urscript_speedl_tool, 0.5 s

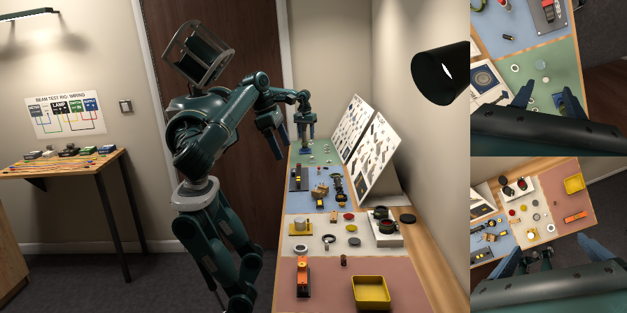R 93 360 1022, 27 96 -9, -31 0 -95, 110. L 292 583 1800, 0 100 1, -76 -1 65, 56. Base. Camera 723, -5 34 94, 99 14 0

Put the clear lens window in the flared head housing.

speedl(in_tool([0.000, 0.000, 0.000, 0.00, 0.00, 0.00]), a=5) # right
rq_move(0) # right
speedl(in_tool([0.080, -0.059, 0.184, -0.01, 0.01, -0.25]), a=5) # left
rq_move(126) # left
set_base([0.000, 0.000, 0.000])
